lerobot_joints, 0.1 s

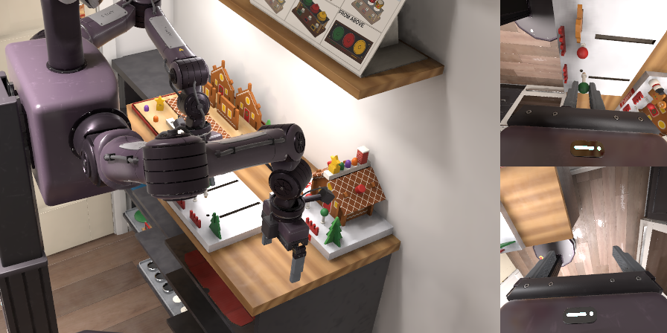R joints -1 120 -4 122 -68 22 126, 363 -401 192, 0 0 -100, 0 -100 0, 110. L joints 97 30 -104 121 -58 -2 96, 365 -20 114, 3 -34 -94, 100 10 0, 20. Torso joints 771. Base. Camera -205 -1249 1169, 40 70 -59, 89 -45 6
{"right_j1.pos": -1.5, "right_j2.pos": 120.4, "right_j3.pos": -3.9, "right_j4.pos": 122.4, "right_j5.pos": -68.2, "right_j6.pos": 22.4, "right_j7.pos": 126.1, "right_grip.pos": 100, "left_j1.pos": 97.2, "left_j2.pos": 29.6, "left_j3.pos": -103.7, "left_j4.pos": 121.3, "left_j5.pos": -58.4, "left_j6.pos": -2.3, "left_j7.pos": 96.1, "left_grip.pos": 18, "t1.pos": 770.9, "forward.pos": 0.0, "left.pos": 0.0, "turn_left.pos": 0.0}

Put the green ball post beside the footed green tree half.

{"right_j1.pos": -1.5, "right_j2.pos": 120.4, "right_j3.pos": -3.9, "right_j4.pos": 122.5, "right_j5.pos": -68.2, "right_j6.pos": 22.4, "right_j7.pos": 126.2, "right_grip.pos": 100, "left_j1.pos": 94.2, "left_j2.pos": 25.3, "left_j3.pos": -104.7, "left_j4.pos": 118.5, "left_j5.pos": -56.9, "left_j6.pos": -5.7, "left_j7.pos": 96.4, "left_grip.pos": 0, "t1.pos": 770.9, "forward.pos": 0.1, "left.pos": 0.1, "turn_left.pos": 0.0}
